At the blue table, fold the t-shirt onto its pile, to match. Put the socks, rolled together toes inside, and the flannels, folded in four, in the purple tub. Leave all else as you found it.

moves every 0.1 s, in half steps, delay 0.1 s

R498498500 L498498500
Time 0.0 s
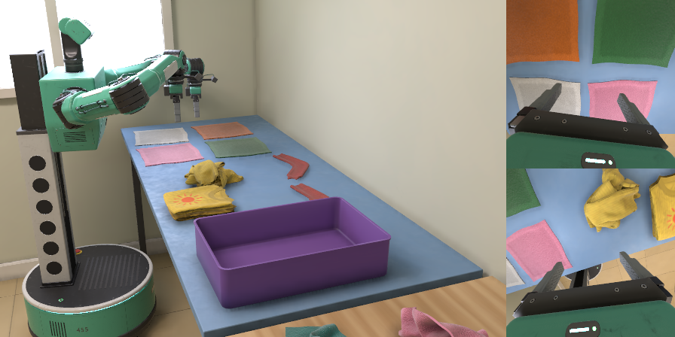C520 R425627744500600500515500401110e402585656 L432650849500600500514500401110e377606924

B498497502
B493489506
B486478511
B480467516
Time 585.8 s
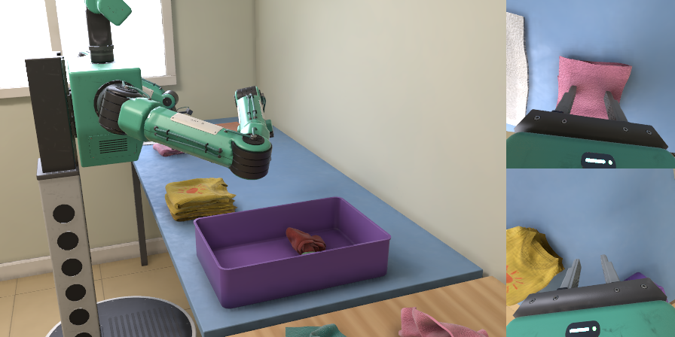C520 R505645665519598507598481498040e496608571 L408681816500600500533500406055e325587820

L540500462
L540498460
L542498461
L544500461
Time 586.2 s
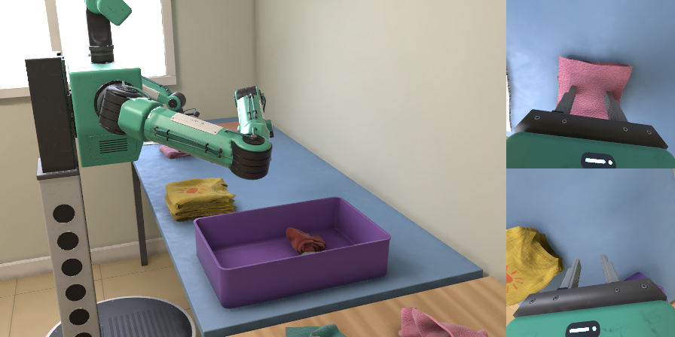C520 R505645665519598507598481498040e496608571 L417681808500600500533500406055e334589824

L545500459
L547498458
L548500456
L550500456
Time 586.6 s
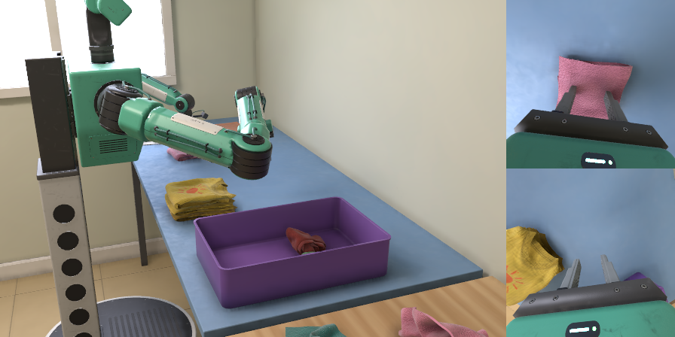C520 R505645665519598507598481498040e496608571 L428681799500600500533500406055e347591827

L551498459498502500500
L551498459
L551500457
L553500457500502498500
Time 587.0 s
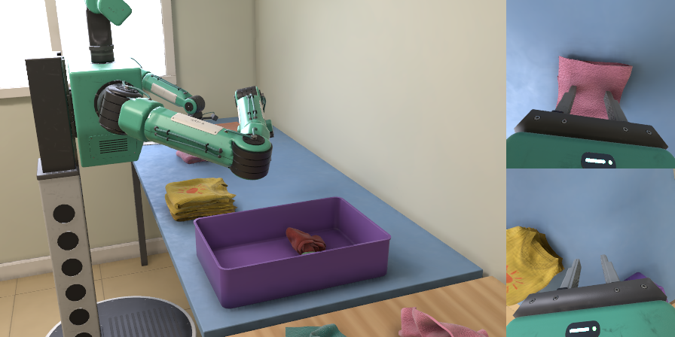C520 R505645665519598507598481498040e496608571 L439681790499600499532500405055e361594828

L553498457
L553498459
L553500459500502500500
L553500461
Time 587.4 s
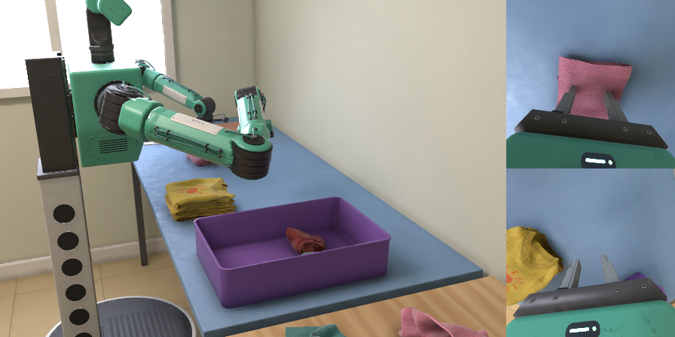C520 R505645665519598507598481498040e496608571 L451681781500600500531500405055e376598827

L553498461
L552498463500502498500
L550500465
L549500467
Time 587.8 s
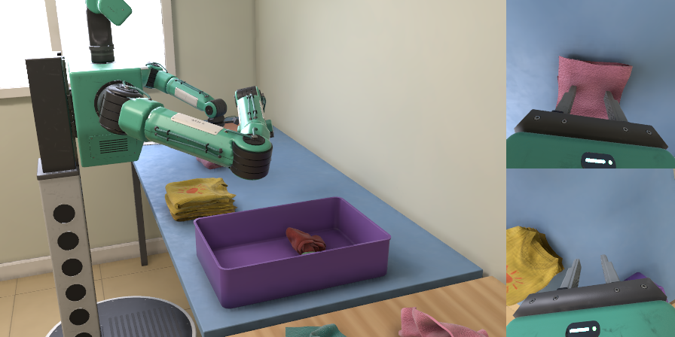C520 R505645665519598507598481498040e496608571 L462681773500600500530500405055e390600824

L549500468500502500500
L547500468
L544498469
L541500473
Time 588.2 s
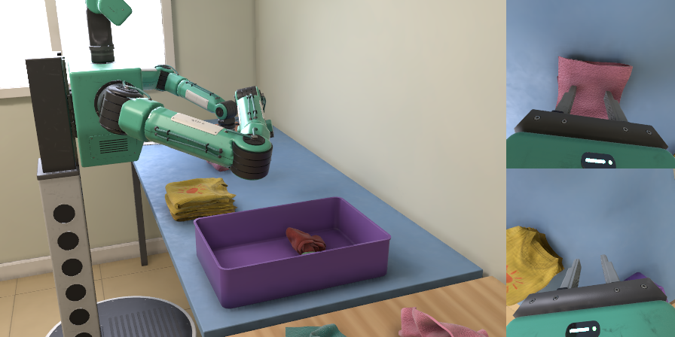C520 R505645665519598507598481498040e496608571 L473681767500600500529500404055e402602820

L541500475500502498500
L539500476
L536500478
L534500479498500500500
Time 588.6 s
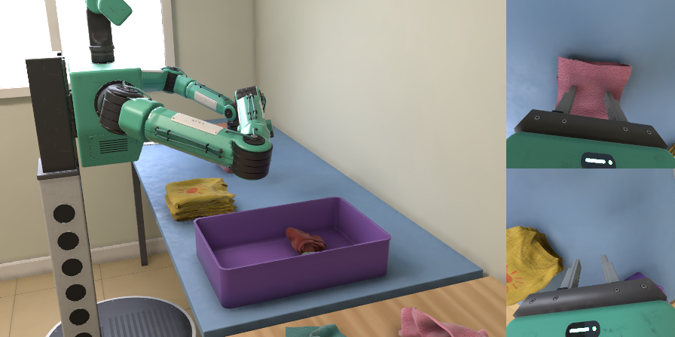C520 R505645665519598507598481498040e496608571 L482681761500600500528500404055e411604816

L529500480
L527500482500502500500
L524500485
L514500491
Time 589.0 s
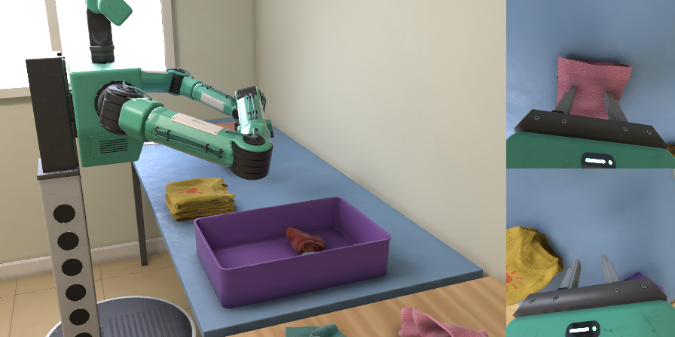C520 R505645665519598507598481498040e496608571 L489681757500600499527500404055e417605812

hold
hold
hold
L498492500
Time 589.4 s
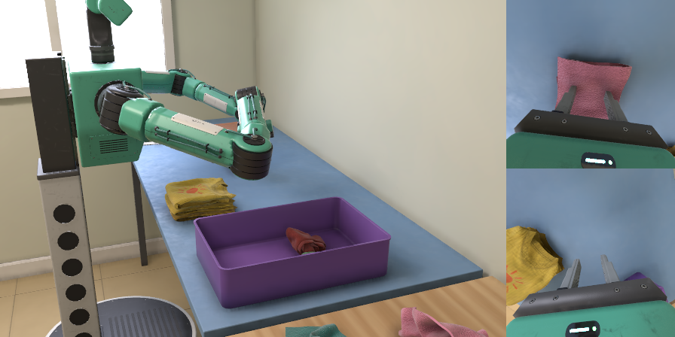C520 R505645665519598507598481498040e496608571 L490681757500600499527500404055e417605812

L498484501
R498500501 L496478501
R497500503 L495476503
R497498503 L495476503
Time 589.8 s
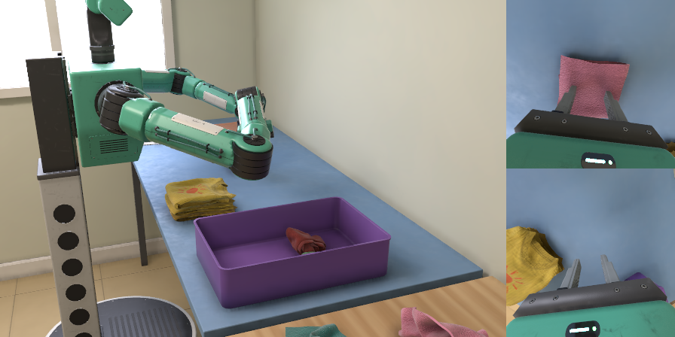C520 R505645666519598507598481498040e496608571 L490678757500600500527500404055e417603812

R497498503 L495476505
R497500505 L493476504
R494500507 L492476506
R494500509 L492476508
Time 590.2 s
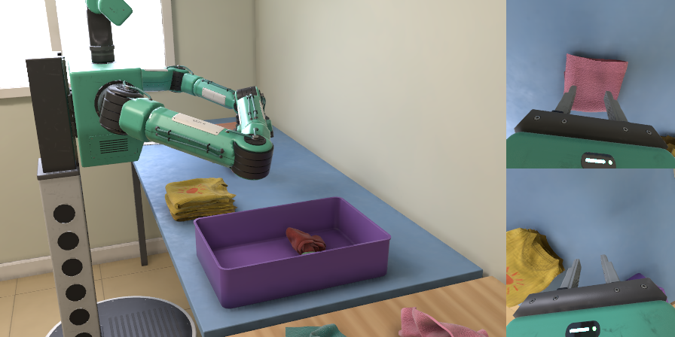C520 R504645667519598507598481498040e497609573 L489673758500600499527500404055e415601814

R496500509500498498500 L489478510500502500503
R495502511500496498500 L487480513500510500500
R492502515499496498500 L483482521500516500500e483482512
R489504520499494498500 L475482529500518500500
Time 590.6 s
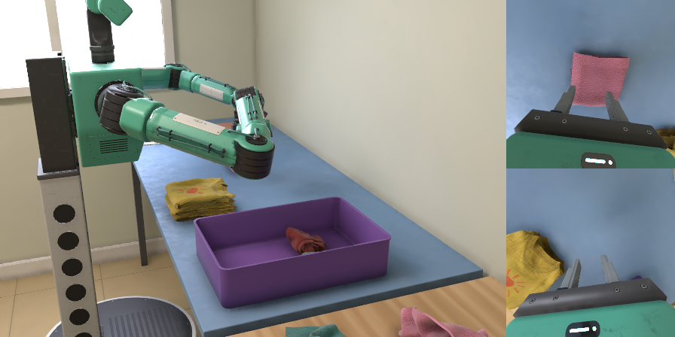C520 R504646670520598507598480500040e498609576 L486669761500600499521499402058e412598816

R488504524499494498500 L468482540500518498500
R487504530498494500500 L460482548500518498500
R485504536500494498500 L454482555500520500503
R484508539500494498500 L448484564500520500500
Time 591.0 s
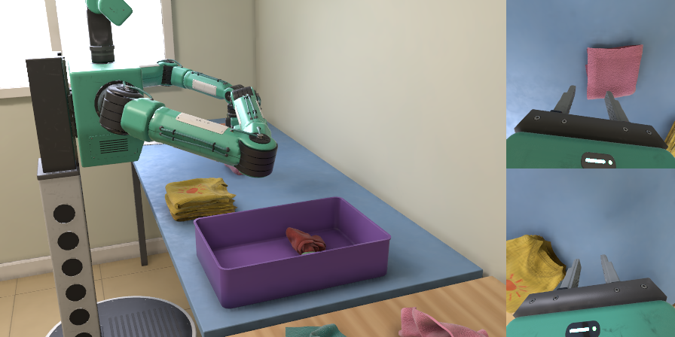C520 R501647676521597507598479505040e500611582 L478665772501600499507499400059e400596822

R484510541499494498500 L444484569500520500504
R481510545499494498500 L439484574502522500500
R480508549500494498500 L437486575502522500500e417482519
R480510549500494498500 L434488577500520500500e419482513
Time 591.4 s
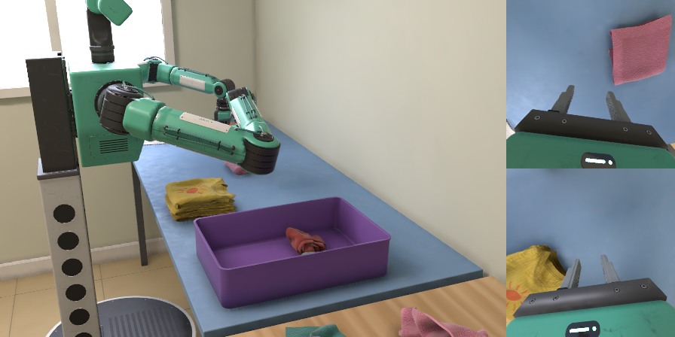C520 R498650686522597507597477509040e502613593 L466662788501600500490500400063e381593827

R480510549499492498500 L435490575500520500503
R480510551499492498500 L435492573500522500500
R480510551500494498500 L438494569502524500500
R479512553500494498500e503500556 L439498568502526500500
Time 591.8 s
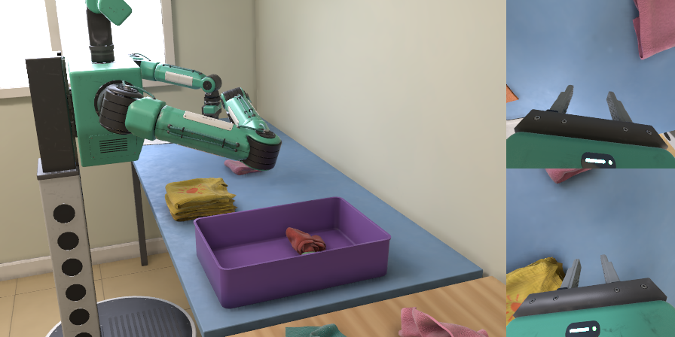C520 R494652698523597508596476515040e503614605 L452661805501600500474500404066e362590828

R479512555499492498503e502498560 L437500565500530500504
R478510558499492498500 L435500567500530502500
R475510562500494500500 L432500568501530502500
R474512566500494500500 L432500570502532500500
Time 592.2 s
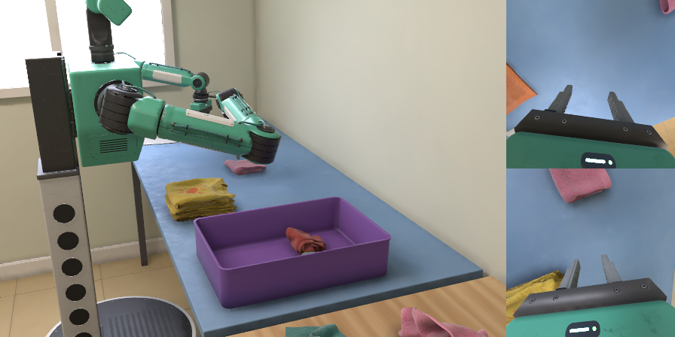C520 R489655711524597508595475520043e502615620 L438661820500600499453500412070e346589827

R474514566500494498500 L432502570500530498504
R474514566499494498500 L431502566500530500500
R474512564498492500503 L434502562502530500500
R477512560500492500500 L438504559502530500500
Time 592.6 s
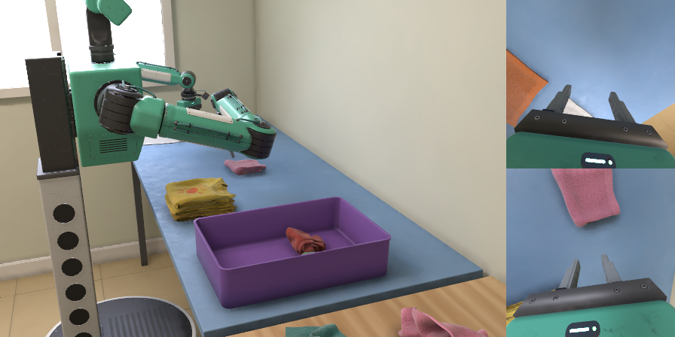C520 R484659726524597507593475525045e499616635 L423662835501600500434500425074e332587823

R478514556500494498500 L439504555500528500504
R480514551500494498500 L446504547500528500500
R481512547500494498500 L451504542502526500500
R484512539500494498500 L457504535502526500500e480502491
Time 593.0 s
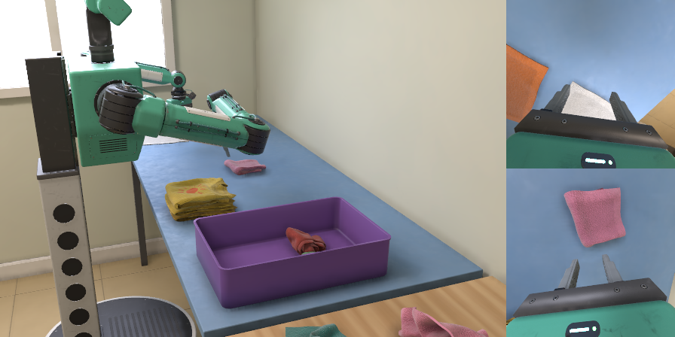C520 R479662738525597508592474530046e495617647 L411664847501600500420500441078e324585820

R486512534e485498537 L462504530500524500500e483504492
R489512528500498500500 L468504523500520500500
R490510524500498500500 L473506518502516500500
R490512518 L475510517502512500500
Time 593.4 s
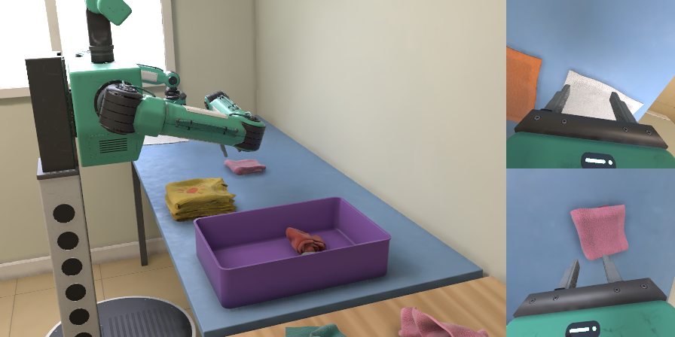C520 R477665746525597508591474532046e492617653 L404666853500600500411500454078e320585818

R490510518 L478508515500510500500
R492510515 L479510511500510500500
R493510513 L481510510500510500500
R493508511 L484510506500508500500
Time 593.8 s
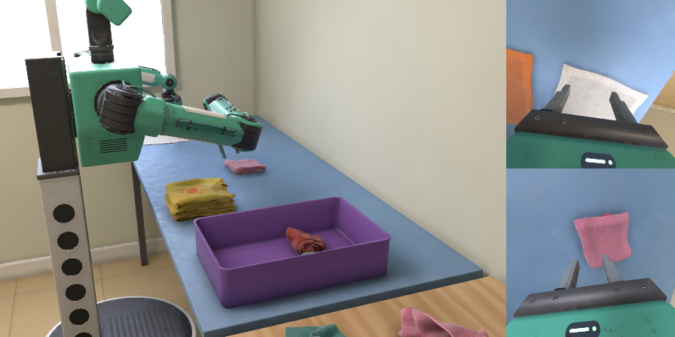C520 R475668749525597508591474532046e490618657 L400668856500600500408500461078e319585817

R494508509 L488510505500508498500
R494508507 L491508504500508498500
R495506505 L491506502500506500500
R498502501 L494504499
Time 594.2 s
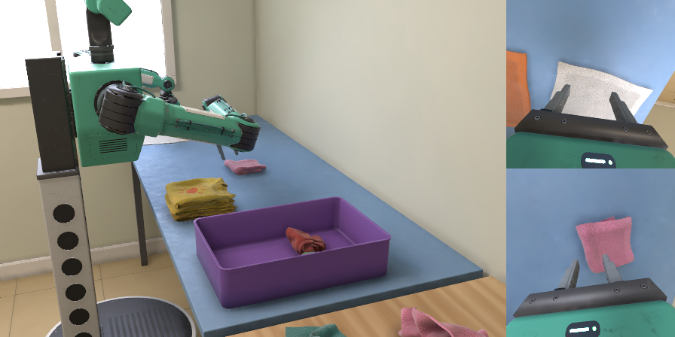C520 R474670752525597508591474532046e488619659 L397671857501600499406501467078e318584817

R498500500 L497500497502502500500
hold
L499496498500500500500
hold
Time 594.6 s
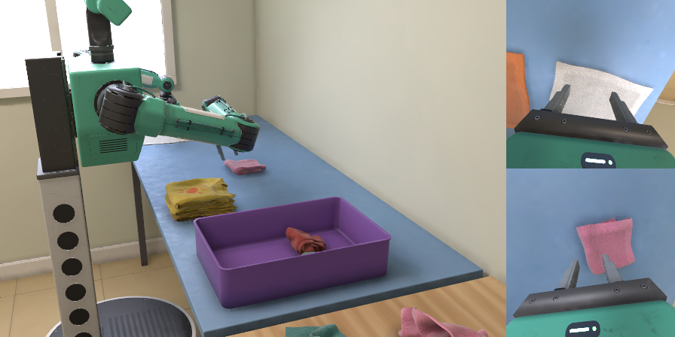C520 R474670752525597508591474532046e488619659 L397671857501600500405501467078e318584817

R500500498
R502506500
R502516500
R503522505
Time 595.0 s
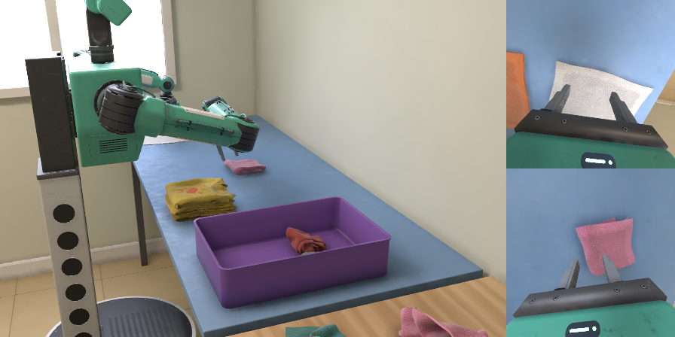C520 R475672752525597508591474532046e488620659 L397671857501600500406500467078e318584817

R504526507
R504528507
R505528505
R505524505
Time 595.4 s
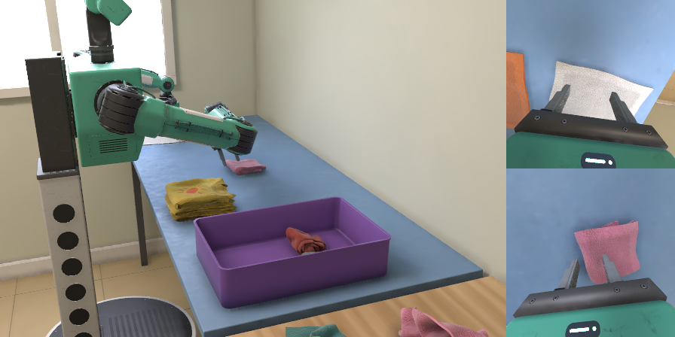C520 R476679754525597508591474532046e486623660 L397671857501600500406500467078e318584817

R503518503
R502510500
R500502500
hold
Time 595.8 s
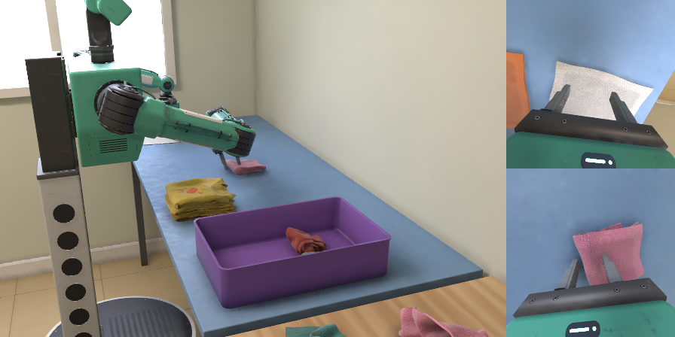C520 R477682755525597508591474532046e485624661 L397671857501600500406500467078e318584817

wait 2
R499500498
R500502498
R500502498
R500502498
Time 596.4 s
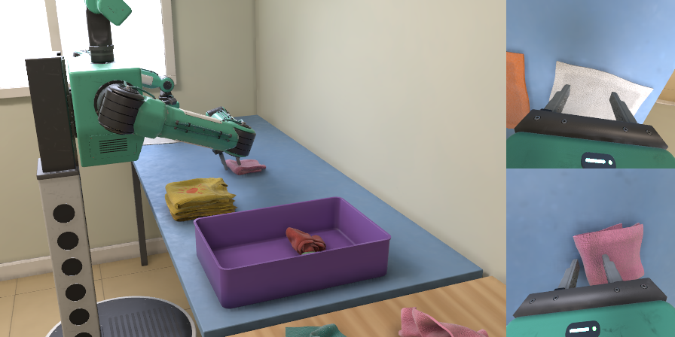C520 R477682755525597508591474532046e485624661 L397671857501600500406500467078e318584817

R500502498
R500504498500500500495
R502504499500500498500
R504500499501500494493
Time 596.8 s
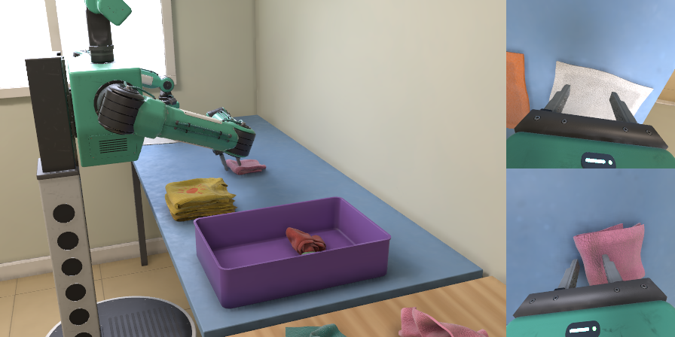C520 R477683755525596508591474532041e485624661 L397671857501600500406500467078e318584817

R504498499503500495500
R506500499503500495490
R506500499501500494490
R506500501501500494496
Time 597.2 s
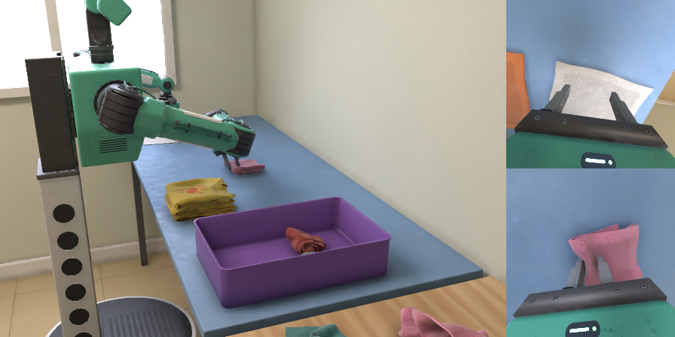C520 R479683756529595510590469531026e485624661 L397671857501600500406500467078e318584817

R506500501501500494500
R506498499503500495493
R506498499503500495500
R508500500501500494493
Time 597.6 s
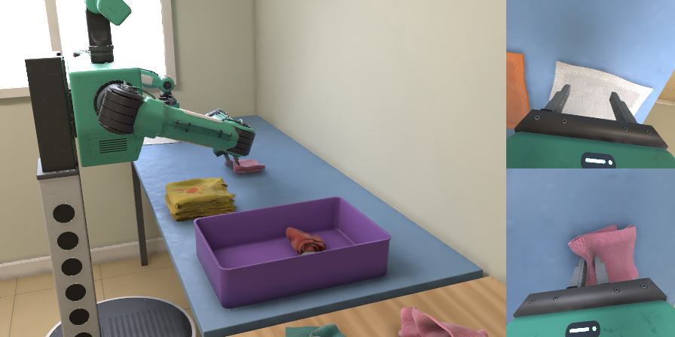C520 R480683756533594512588465531017e485624661 L397671857501600500406500467078e318584817

R506500499501500494500
R506502499501500494494
L500498498
R502502499503500497495
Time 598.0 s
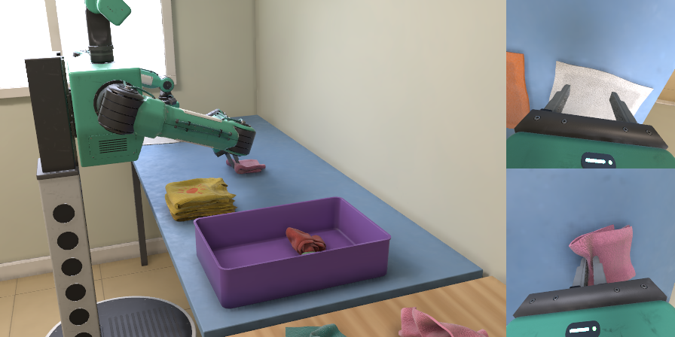C520 R481682757537592513587461531010e485623661 L397671857501600500406501467078e318584817

R502502499503500495495
R502504499501500494495
R500504498501500496500
hold
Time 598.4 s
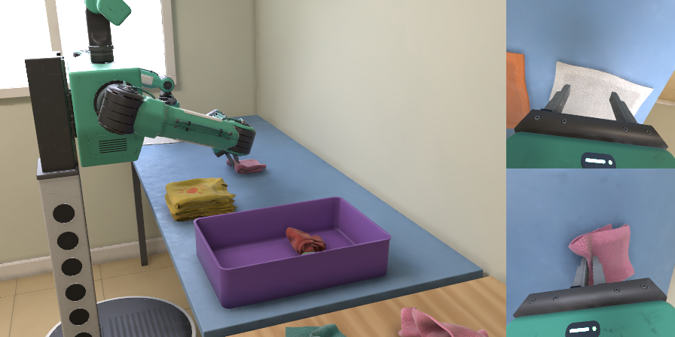C520 R481682757540591514586458530010e485623661 L397671857501600500406500467078e318584817

R500502498
hold
hold
hold
R500488498499500504500
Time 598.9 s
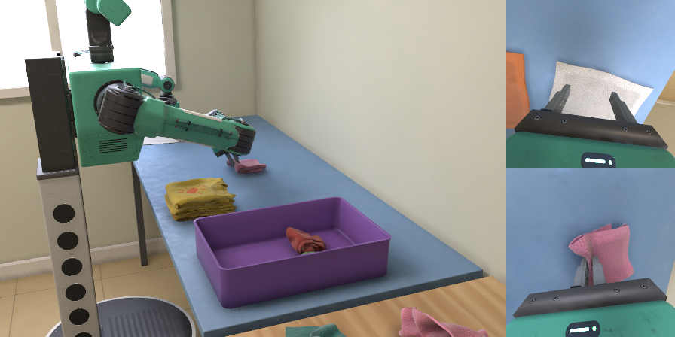C520 R481682757540591514585458530009e485623661 L397671857501600500406500467078e318584817

R504478499498502508500
R506470499496502509500
R508460500495500511500
R510454502497500514500
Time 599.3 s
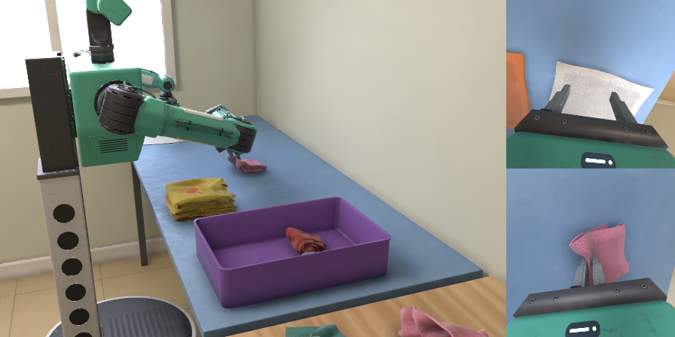C520 R482676757533594511588465531009e486620661 L397671858501600500406500467078e318584817

R516452504496500516500
R522450503494500517500
R526448502493500519500
R523448499493500519500
